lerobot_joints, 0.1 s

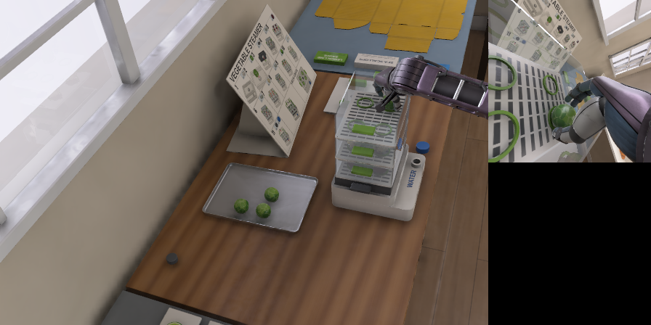R joints 125 61 -124 61 64 -66 36, 549 -579 260, -6 -34 -94, 78 -60 17, 45, tips 13 11 104, 20 68 105, 5 68 105, -8 34 52, -18 34 47. Torso joints 636. Base. Camera 243 446 1057, 44 -59 -67, -86 -50 -13
{"j1.pos": 125.3, "j2.pos": 61.0, "j3.pos": -124.3, "j4.pos": 61.2, "j5.pos": 64.0, "j6.pos": -66.2, "j7.pos": 35.9, "grip.pos": 56, "thumb_x.pos": 13.0, "thumb_y.pos": 10.6, "thumb_z.pos": 104.3, "index_x.pos": 20.2, "index_y.pos": 68.1, "index_z.pos": 105.2, "middle_x.pos": 5.1, "middle_y.pos": 67.9, "middle_z.pos": 105.2, "ring_x.pos": -8.4, "ring_y.pos": 34.0, "ring_z.pos": 51.6, "little_x.pos": -18.3, "little_y.pos": 33.7, "little_z.pos": 47.1, "t1.pos": 636.1, "forward.pos": 0.0, "left.pos": 0.0, "turn_left.pos": 0.0}

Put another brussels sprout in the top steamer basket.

{"j1.pos": 125.6, "j2.pos": 58.2, "j3.pos": -122.7, "j4.pos": 60.5, "j5.pos": 65.2, "j6.pos": -67.6, "j7.pos": 36.2, "grip.pos": 56, "thumb_x.pos": 13.1, "thumb_y.pos": 10.8, "thumb_z.pos": 104.4, "index_x.pos": 20.2, "index_y.pos": 68.3, "index_z.pos": 105.2, "middle_x.pos": 5.1, "middle_y.pos": 68.1, "middle_z.pos": 105.3, "ring_x.pos": -8.7, "ring_y.pos": 33.8, "ring_z.pos": 54.8, "little_x.pos": -18.1, "little_y.pos": 33.6, "little_z.pos": 48.4, "t1.pos": 636.1, "forward.pos": 0.0, "left.pos": -0.2, "turn_left.pos": 0.0}
